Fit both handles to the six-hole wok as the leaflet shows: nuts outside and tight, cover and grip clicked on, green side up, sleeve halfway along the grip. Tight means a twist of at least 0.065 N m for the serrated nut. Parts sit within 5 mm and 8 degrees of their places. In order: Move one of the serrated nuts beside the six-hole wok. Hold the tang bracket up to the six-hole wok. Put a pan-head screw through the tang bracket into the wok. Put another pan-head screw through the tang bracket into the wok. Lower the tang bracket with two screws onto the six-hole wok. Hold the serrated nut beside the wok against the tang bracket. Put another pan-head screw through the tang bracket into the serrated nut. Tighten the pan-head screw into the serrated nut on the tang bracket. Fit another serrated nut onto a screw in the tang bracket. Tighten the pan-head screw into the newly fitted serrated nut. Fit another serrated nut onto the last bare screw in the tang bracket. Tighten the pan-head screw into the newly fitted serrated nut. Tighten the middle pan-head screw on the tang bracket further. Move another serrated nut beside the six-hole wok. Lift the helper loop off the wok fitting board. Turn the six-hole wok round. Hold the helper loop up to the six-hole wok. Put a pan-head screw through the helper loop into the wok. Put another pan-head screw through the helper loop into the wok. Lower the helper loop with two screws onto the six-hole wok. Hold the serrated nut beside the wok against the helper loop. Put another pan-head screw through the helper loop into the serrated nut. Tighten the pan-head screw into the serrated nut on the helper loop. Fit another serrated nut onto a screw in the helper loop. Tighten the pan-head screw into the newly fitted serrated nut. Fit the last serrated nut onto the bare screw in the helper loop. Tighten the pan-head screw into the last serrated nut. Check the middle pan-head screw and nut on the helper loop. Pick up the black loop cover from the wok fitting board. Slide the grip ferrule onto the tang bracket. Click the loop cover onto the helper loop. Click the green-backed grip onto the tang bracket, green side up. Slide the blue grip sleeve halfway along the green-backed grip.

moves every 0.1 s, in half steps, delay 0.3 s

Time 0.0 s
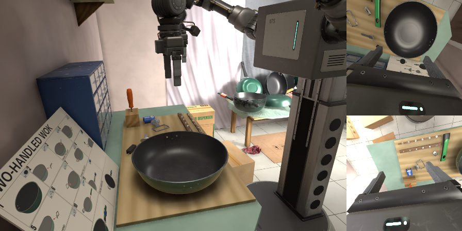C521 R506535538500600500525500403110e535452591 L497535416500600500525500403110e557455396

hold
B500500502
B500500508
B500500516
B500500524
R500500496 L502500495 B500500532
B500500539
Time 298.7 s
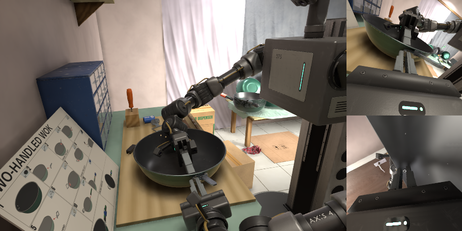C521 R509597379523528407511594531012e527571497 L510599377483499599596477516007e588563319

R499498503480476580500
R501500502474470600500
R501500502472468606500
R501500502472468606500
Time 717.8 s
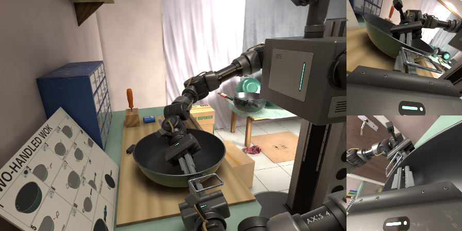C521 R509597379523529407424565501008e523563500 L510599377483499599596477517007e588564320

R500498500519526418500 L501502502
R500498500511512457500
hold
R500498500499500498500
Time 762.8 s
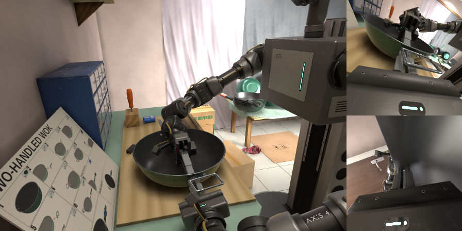C521 R509597379522528407505595530008e527570498 L510599377483499599596477516007e588563320

L498500501494494520500
L498500501493492528500
L498500501492492530500
L498498501491492528500
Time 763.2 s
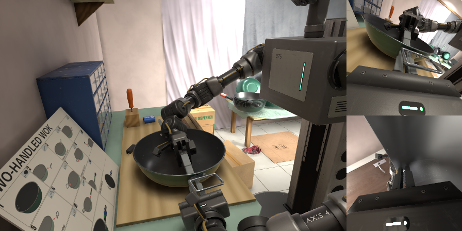C521 R508597379522529407510594531007e527570497 L509599377483499598596479517007e588563320

L498498501491490528500
L498498501493490528500
L498500501495492527500
L500500500495496518500
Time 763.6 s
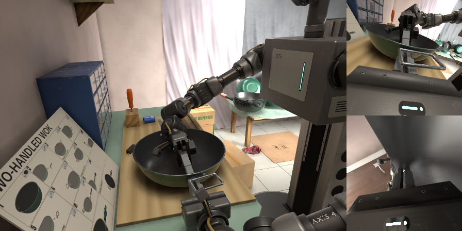C521 R508597379522529407510594531007e527570497 L509599377477500597597499523007e590562318

L500500500497498508500
hold
hold
L498500501498496514500
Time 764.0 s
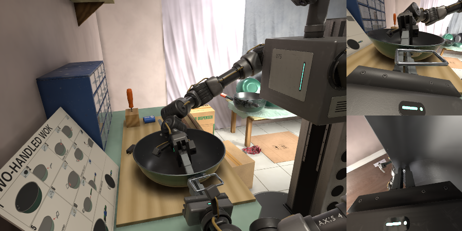C521 R508597379522529407510594531007e527570497 L509599377472500596595516528007e592562317

L498498501493492528500
L498498501491490533500
L498498501491490533500
L498500501492490535500
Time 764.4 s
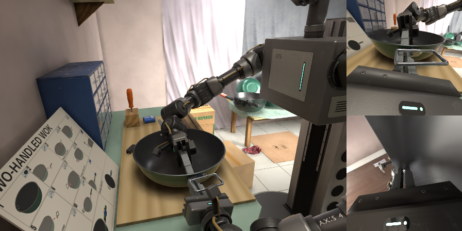C521 R508597379522529407510594531007e527570497 L509599377471500596594519528007e592562317

L498500501492490535500
L498498501491490533500
L498498501491490533500
L498498501492490535500
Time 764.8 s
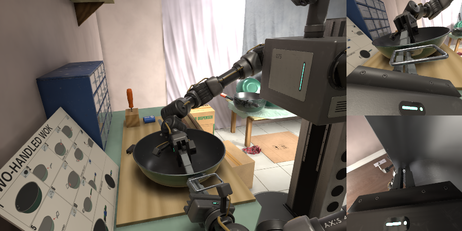C521 R508597379522529407510594531007e527570497 L508599377465498594585542533007e594563316

L498498501491490533500
L500498500494492520500
hold
L500500500499500503500
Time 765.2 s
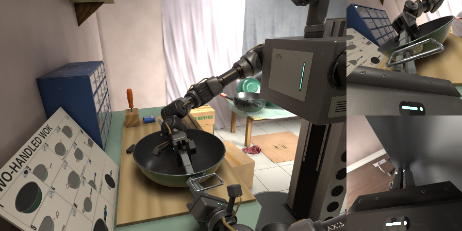C521 R508597379523529407510594531007e527570497 L508599377459494591570562536007e595564316

L498500501
hold
hold
R502498499499500498500 L501500502500500500510
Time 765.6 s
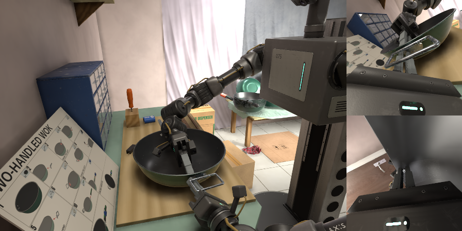C521 R509597379523529407510594531007e527570497 L508599377457492590563569536007e596565316

L501500502500500500506
hold
hold
L500498500499500498500
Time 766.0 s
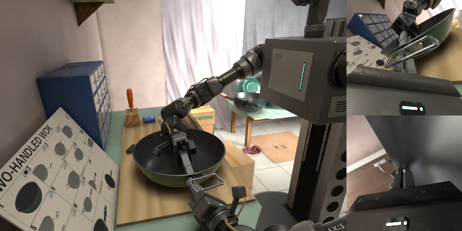C521 R508597379522528407510594531007e527570497 L508599377457492590563569536011e596565316

L500500500503504488500
L503500501506508475500
L503500501509510467500
L503500501508510465500
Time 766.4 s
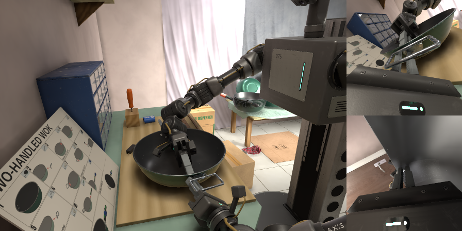C521 R509597379523528407511594531007e527570497 L508599377457492590564568536013e596565316

L503500501508510465500
L503500501508510465500
L503500501508510465500
L503500501508510465500
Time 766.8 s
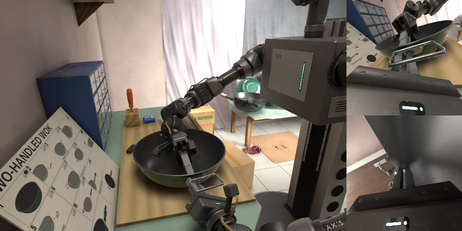C521 R509597379523528407511594531007e527570497 L508599377463496593580550534013e595564316

L503500501508512465500
L501500502509512467500
L502500504509510467500
L503500501508510465500
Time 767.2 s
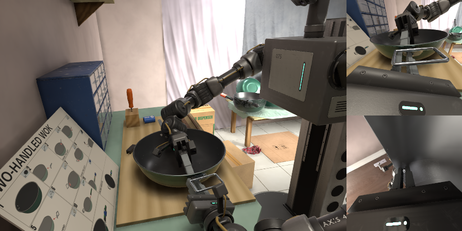C521 R509597379523528407511594531007e527570497 L509599377469499595592526530013e593562316

L504500500508510465500
L503498501509510467500
L502498504509510467500
L501498502509510467500
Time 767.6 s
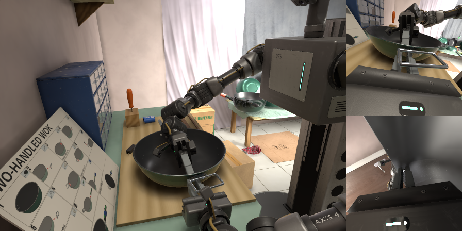C521 R509597379523528407511594531007e527570497 L509599377476500597597501524013e591562318

L503500501506506480500
hold
hold
L500498500
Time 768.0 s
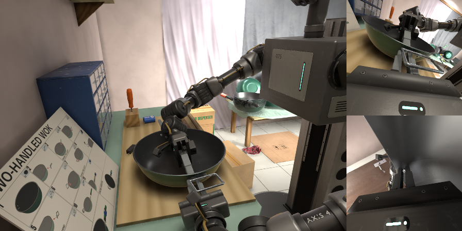C521 R509597379523528407511594531007e527570497 L509599377483499599596478517013e588563320

hold
L500498500500500500487
hold
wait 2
L500500500498498505500
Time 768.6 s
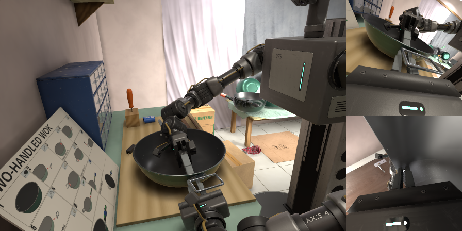C521 R509597379523528407511594531007e527570497 L509599377483499599596477516013e587564320

L498500501494496516500
L498500501492492526500
L498500501493492528500
L498500501493492528500
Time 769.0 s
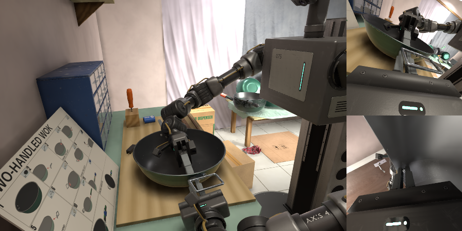C521 R509597379523528407511594531007e527570497 L509599377483499599596478517007e588563320

L498500501491492528500
L498500501492490530500
L498500501494490529500
L498500501495492522500
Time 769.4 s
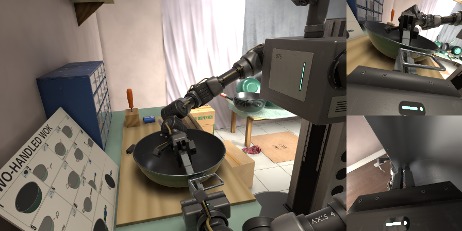C521 R509597379523528407511594531007e527570497 L509599377478500598597496522007e589563318

L498498501496496511500
hold
L501500502
hold
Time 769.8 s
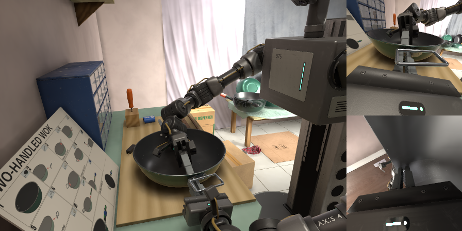C521 R509597379523528407511594531007e527570497 L509599377472499596595515528007e592563317

L501500502499500503500
L498498501495496513500
L498498501492492526500
L498498501491490533500
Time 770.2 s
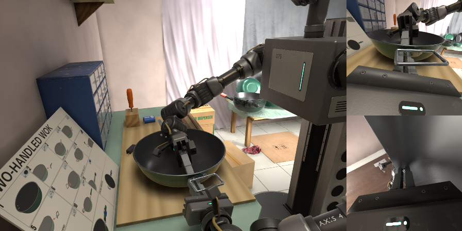C521 R509597379523528407511594531007e527570497 L509599377472500596595516528007e592563317

L498500501492490535500
L498498501490490535500
L498500501492490535500
L498498501492490535500
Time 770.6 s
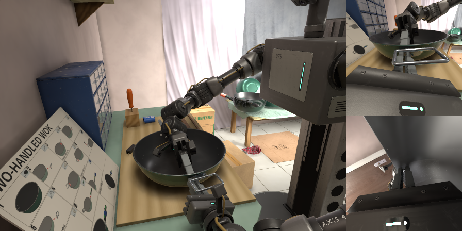C521 R509597379523528407511594531007e527570497 L509599377468499595590530531007e593562316

L498498501492490535500
L498498501489490534500
L498498501490490531500
L500498500494492520500
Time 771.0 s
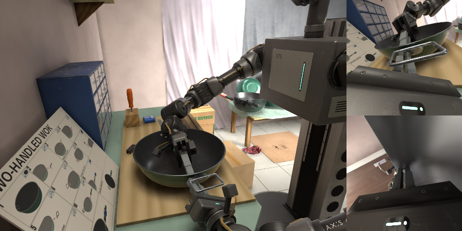C521 R509597379523528407511594531007e527570497 L508599377462495592578552535007e595564316

hold
L499500503499500503500
hold
hold
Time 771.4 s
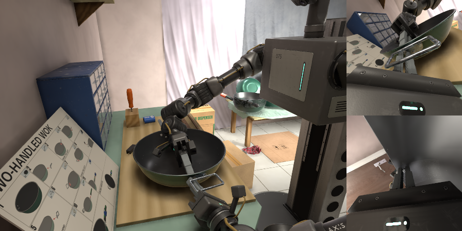C521 R509597379523528407511594531007e527570497 L508599377457492590564568536007e596565316

R503498501500500500510 L501500502501500502510
R503498501500500500505 L501500502500500500506
hold
R500498500
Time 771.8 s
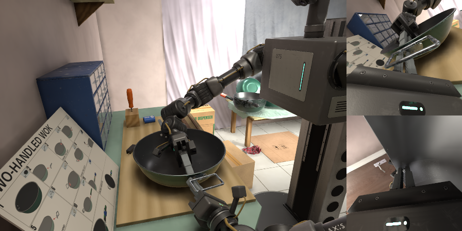C521 R509597379523528407511594531007e527570497 L508599377457492590563569536007e596565316

hold
hold
hold
L500498500
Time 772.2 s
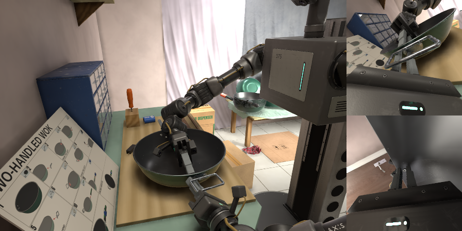C521 R509597379523528407510594531012e527570497 L508599377457492590563569536013e596565316

hold
R501502502
hold
hold
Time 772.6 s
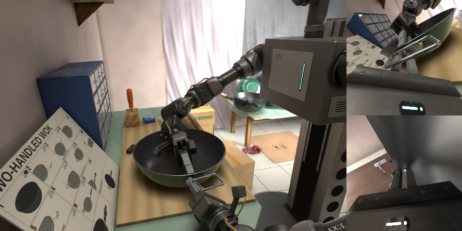C521 R509597379523528407511594531012e527570497 L508599377457492590563569536013e596565316

hold
R495496513 L504502494502502495500
R493492523498498505500 L508502488503504488500
R494494520490490535500 L506504489507508477500
R500498509482478570500 L504502494508510470500
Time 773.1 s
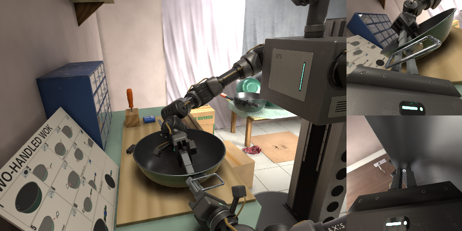C521 R509597379523528407511594531012e527571497 L508599377457492590563568536013e596565316

R500500500478472590500 L502504499510512465500
R500498500476472591500 L501504497508512465500
R500498500476472591500 L502504499508512465500
R501500502477472592500 L504502500508510465500
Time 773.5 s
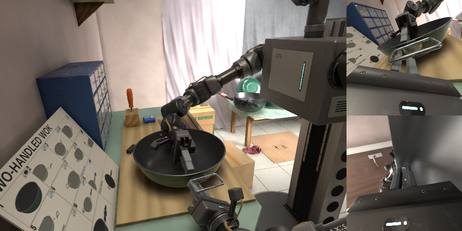C521 R508596382523528407477595523012e525569501 L509599375461495592576555535013e596565316

R500500500475472593500 L508504503507506464500
R500500500476472591500 L511506506507502464500
R498500501476474591500 L519510507507498464500
R501500506478472585500 L523512507508494465500
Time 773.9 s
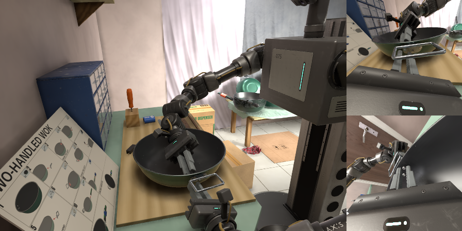C521 R508596382523529407421562500012e523564503 L509600375468498595589532531013e594564316

R506502532488468556500 L521510508506494471500
R510500555500468524500 L516508506504496480500
R508500547504478505500 L508504503502498490500
hold
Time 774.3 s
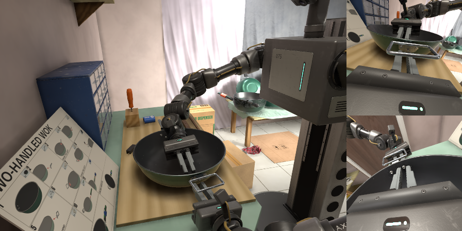C521 R508596383524529407403504476012e521559503 L513602376466501594594507534013e597562314

hold
hold
R500500500
hold
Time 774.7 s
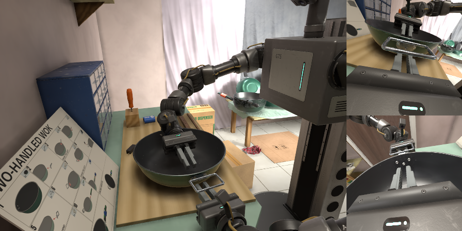C521 R509596390534532411407500464012e519554507 L515603377464503593593500536013e600562313

hold
hold
R512510474 L501498502506504489500
R522518452498496505500 L500498504511508477500
R521516459486486535500 L500498504513510472500
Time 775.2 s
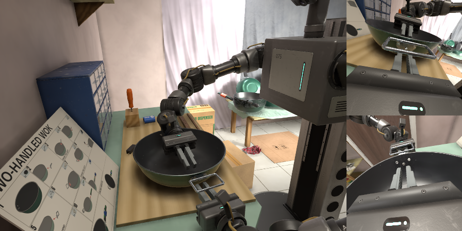C521 R509596390534532411407500464012e519554506 L515603376464503593593500536013e600562313

R508506483472476568500 L502498504513510470500
R498498501463470587500 L503498505511510471500
R499496503461466593500 L502496508511510471500
R500500500463466592500 L501498506511510471500
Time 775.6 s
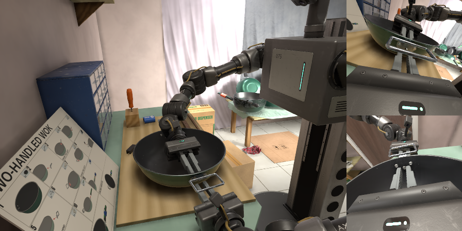C521 R513599383535532412409490460012e521555500 L515603377469501595594486531013e598563314

R501500497463466592500 L502498504511510471500
R500500500462468590500 L501498502509508476500
R500500500464470585500e502476477 L501498502506506484500
R504502494477480555500
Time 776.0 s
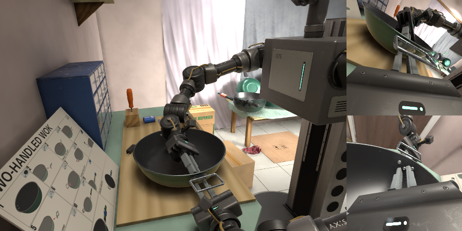C521 R512599383535532412445431453012e520551498 L515602378476500597591465523013e595564316

R507504486
R506504489499498503500
R503502497500500500500
hold
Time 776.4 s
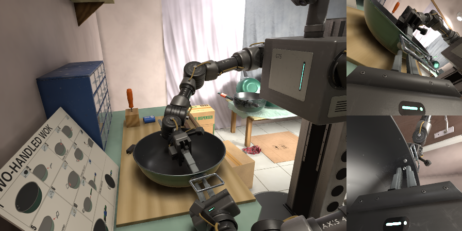C521 R513599383535532412501406466012e520546494 L515602378480498598586453517013e594565317

hold
hold
L498498505
L498496510
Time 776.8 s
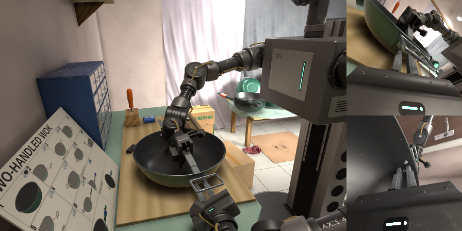C521 R513600381535532412502406467012e521547493 L515602378480498598587453517013e594565317

L498496510
L498498505
hold
hold
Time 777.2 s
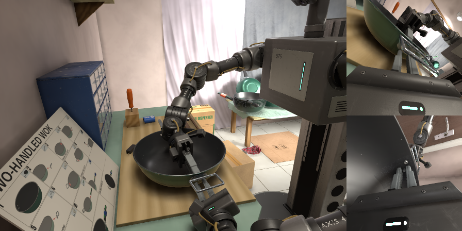C521 R513600381535532412502406467012e521547493 L515602379480498598587453517013e593565317

hold
hold
R501500497
hold
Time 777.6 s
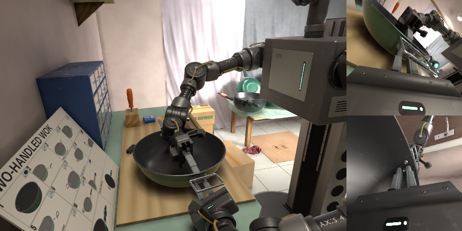C521 R513600381535532412502406467012e521547493 L515602380480498598587453517013e593565317

hold
L499500503
hold
hold
hold
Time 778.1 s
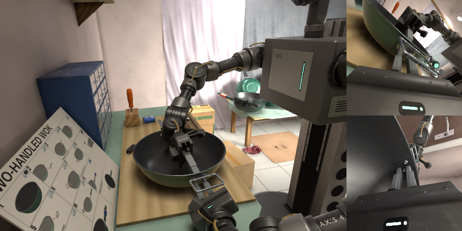C521 R513600381535532412502406467012e521547493 L515602380480498598587453517013e593565317

hold
R500500500 L500500500
L502500499
hold
R500500500500500500488 L501500497500500500487
hold
L500500500
hold
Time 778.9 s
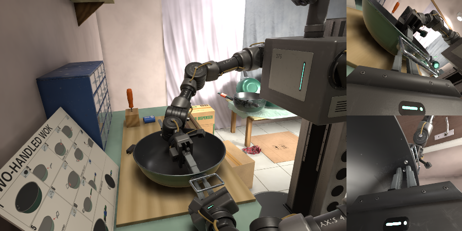C521 R513600381535532412502406467012e521547493 L515602380480498598587453517013e593565317

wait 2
L498500501495496509500
L498500501491492519500
L498500501488490527500
L498500501488490527500
